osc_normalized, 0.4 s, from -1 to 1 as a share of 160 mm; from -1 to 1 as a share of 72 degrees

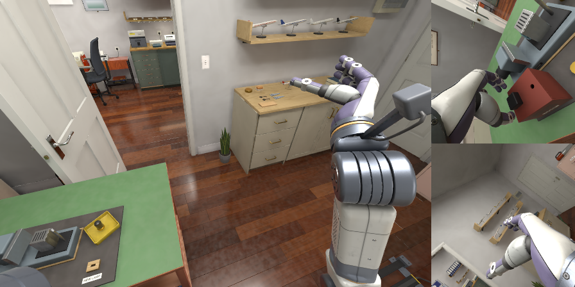R 539 -68 665, 73 66 17, 63 -75 20, 96, tips 15 -12 123, 21 106 124, 4 106 125, -13 107 122, -28 104 102. L 28 760 142, -25 38 -89, -83 -56 0, 53, tips 15 -13 125, 24 -81 126, 7 -81 125, -10 -40 66, -21 -39 59. Base. Camera 131 25 778, 74 23 -63, 30 -96 0

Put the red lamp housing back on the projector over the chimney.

[0.000, 0.000, 0.000, 0.000, 0.000, 0.000, -1.00, 0.000, 0.000, 0.000, 0.000, 0.000, 0.000, 0.000, 0.000, 0.000, 0.000, 0.000, 0.000, 0.000, 0.000, 0.000, 0.000, 0.000, 0.000, 0.000, 0.000, 0.000, -0.11, 0.000, 0.000, 0.000, 0.000, 0.000, 0.000, 0.000, 0.000, 0.000, 0.000, 0.000, 0.000, 0.000, 0.000, 0.000, 0.000, 0.000, 0.000]
